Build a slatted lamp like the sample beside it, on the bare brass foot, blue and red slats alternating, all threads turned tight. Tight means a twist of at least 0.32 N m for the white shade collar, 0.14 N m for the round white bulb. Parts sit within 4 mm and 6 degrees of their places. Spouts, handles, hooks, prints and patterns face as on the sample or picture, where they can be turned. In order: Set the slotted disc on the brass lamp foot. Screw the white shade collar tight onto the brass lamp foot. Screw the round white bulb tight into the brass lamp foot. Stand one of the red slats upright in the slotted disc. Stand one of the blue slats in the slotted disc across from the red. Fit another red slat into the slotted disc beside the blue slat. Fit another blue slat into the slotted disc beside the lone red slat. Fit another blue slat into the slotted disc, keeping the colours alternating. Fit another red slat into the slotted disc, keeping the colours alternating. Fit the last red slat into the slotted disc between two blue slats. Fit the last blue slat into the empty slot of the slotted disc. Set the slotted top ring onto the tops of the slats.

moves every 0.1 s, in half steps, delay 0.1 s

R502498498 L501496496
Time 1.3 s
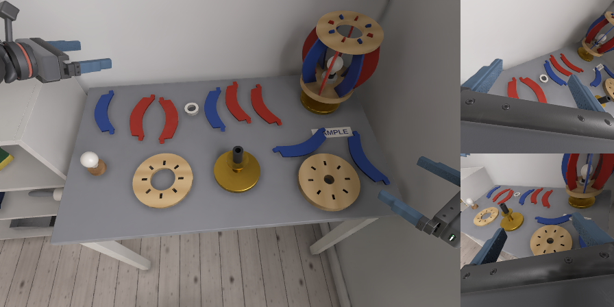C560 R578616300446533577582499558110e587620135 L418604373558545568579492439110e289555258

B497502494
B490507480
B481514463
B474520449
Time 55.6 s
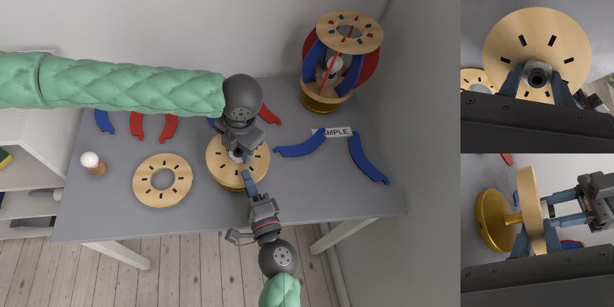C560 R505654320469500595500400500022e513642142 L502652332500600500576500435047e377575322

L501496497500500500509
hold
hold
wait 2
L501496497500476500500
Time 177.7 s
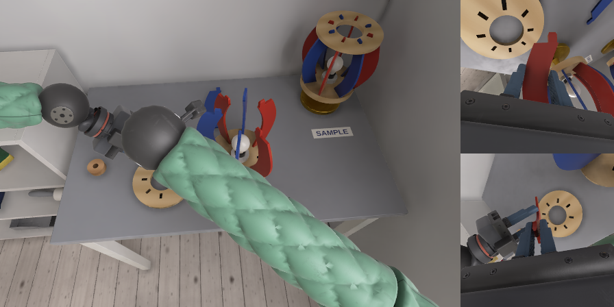C560 R458623323477584549579546458010e567593216 L449645331564577496562451561039e303558291

hold
R500496496500500500497
hold
hold
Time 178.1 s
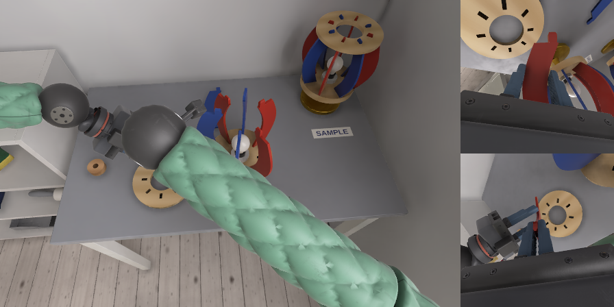C560 R458622323477584549579546458005e567593216 L449645331564577496562451561039e303558291

R501498497500500500504
hold
hold
R500496496
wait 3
L501496497500500500516
hold
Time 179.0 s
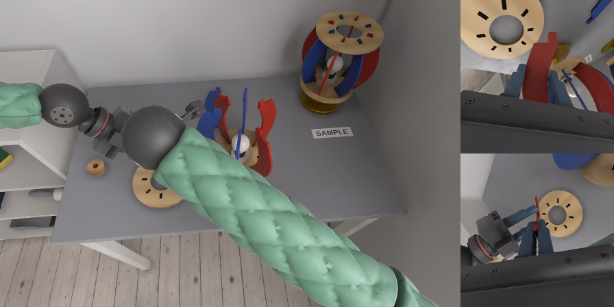C560 R458622323477584549579546458005e567593216 L449645331564577496562451561039e303558291

hold
hold
L496492497
L489484496
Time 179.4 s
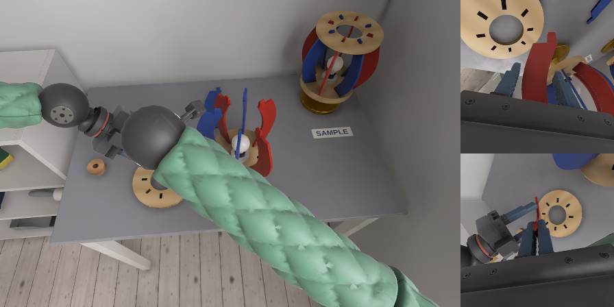C560 R458623323477584549579545458005e567593216 L449644331564576496562451561055e303558291

L483476497
L479474499
L486480498
L494488496
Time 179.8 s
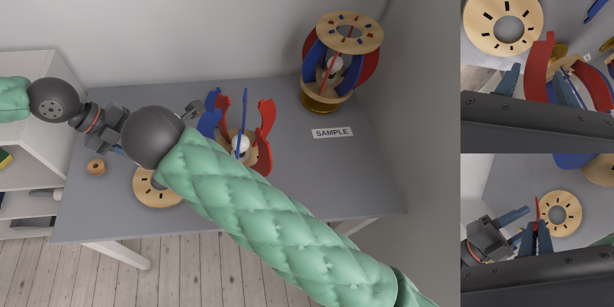C560 R458622323477584549579545458005e567593216 L445640331564576496562451561055e300553291

hold
hold
hold
R505484491498502501500 L490482503501500502500
R512470483495504498500 L480468510504502505500
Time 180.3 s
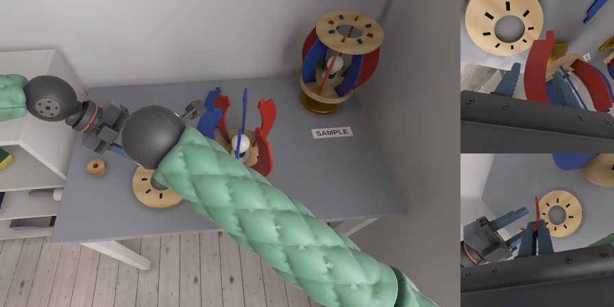C560 R458622323477584549579545458005e567593216 L445640331564577496562451561055e299552291

R524454475487508495500 L476458529513506509500
R534444470480514494500 L484460545519510513500
R545440474474518492500 L505476562524512517500
R551444482472518493500 L525498570527512520500
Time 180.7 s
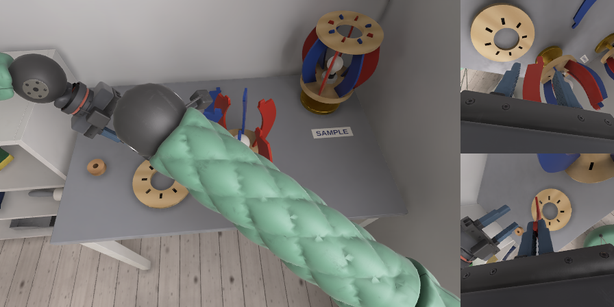C560 R464613318484590541576538447005e570589218 L441632339558581501569450552055e298546292

R555454489471518494500 L539516572528512522500
R558462496472520492500 L545522570530512521500
R560480504472518492500 L546524564530512521500
R562496514470518492500 L546522564530512521500
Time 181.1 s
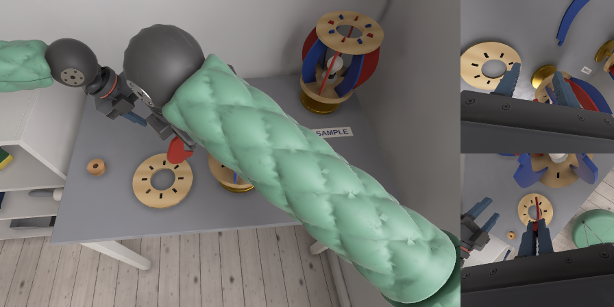C560 R476605317493597523569521431005e572582223 L449636354546588514581452535055e308557297

R561514522472518493500 L546522564530512521500
R557518526475516494500 L546522564530512521500
R549518523482512495500 L549524565530512521500
R535512517489506496500e497482517 L547522566530512521500
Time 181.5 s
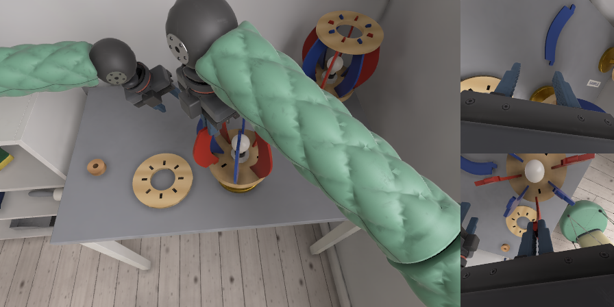C560 R488608322499600503561504421005e572578227 L459642369534589529590460517055e323569303

R517506507e500482513 L546522564530514521500
L546522564530514521500
R500496496 L546524562530512521500
L545528561530512521500
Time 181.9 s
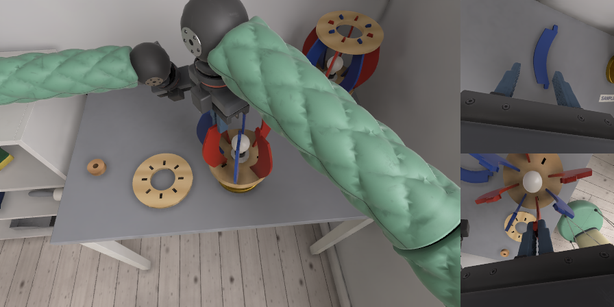C560 R492609324500600500560500420005e573575229 L469647384525586544596472501055e339576308

L541536558530512521500
L539544552527512520500
L532556544529514519500
L525562534529512519500
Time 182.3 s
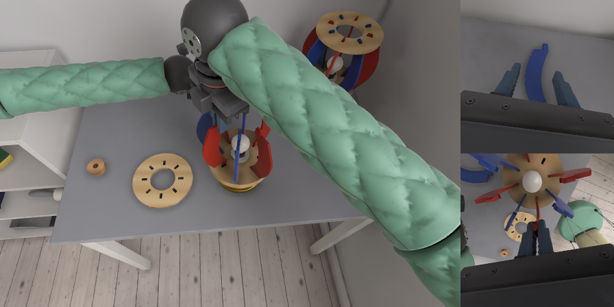C560 R492609324500600500560500420005e573575229 L478656396517579559599488488055e354582312

L513558518523510516500
L506538508514506511500
L500520500
L501506497503502501500
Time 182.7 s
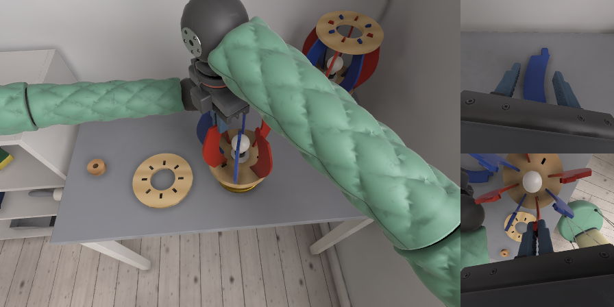C560 R492609324500600500560500420005e573575229 L480667401513571569598500481055e363587311

L500498496
hold
R501498497 L501498497
R501500497500502500500 L502502499
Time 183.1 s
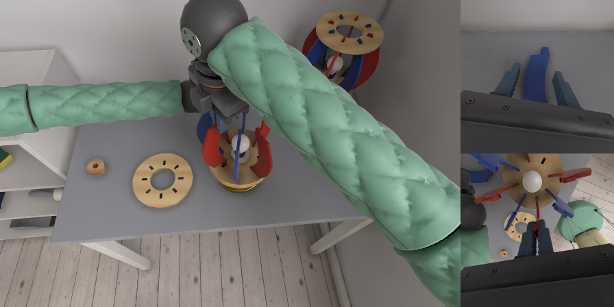C560 R492609324500600500560500420005e573575229 L480667401514571569598500480055e364588311

R500502496 L502508504
R500502496 L503516505
R501504497 L503520505
R501506497 L502518504500498500500
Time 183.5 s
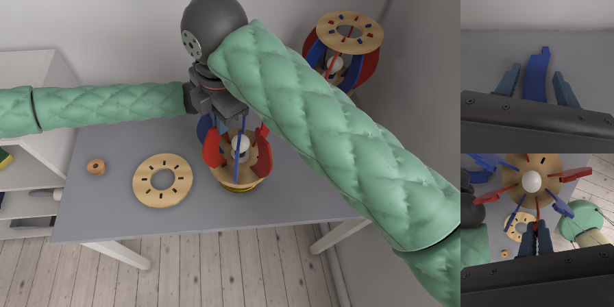C560 R492610324500600500559500419005e572575229 L481671402514571569598500480055e365589310

R500506496 L500516500
R498504496 L499510498
R499502498 L500504496
R501500497 L501500497
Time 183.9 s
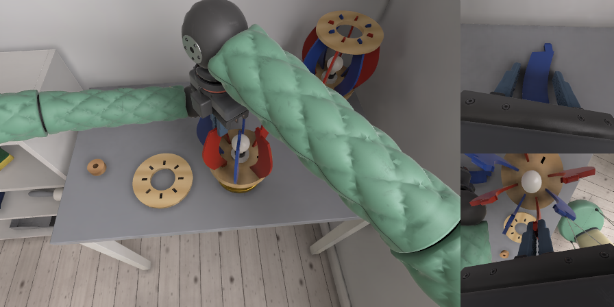C560 R491612324500600500559500419005e572576228 L481674403513571569598500481055e367590310

hold
hold
hold
R501504497
R499508498
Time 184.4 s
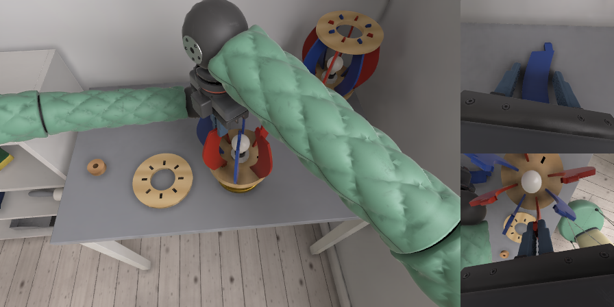C560 R492612324500600500559500419005e572576228 L481674403513571569598500481055e368590309

R499514498
R501518497
R500518496
R501514497
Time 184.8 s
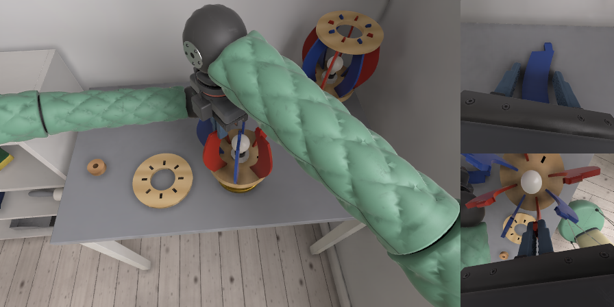C560 R491615324500600500559500419005e572577228 L481675403513571569598500481055e368590310

R501512497
hold
hold
R501512497500500500510 L499496498500500500493
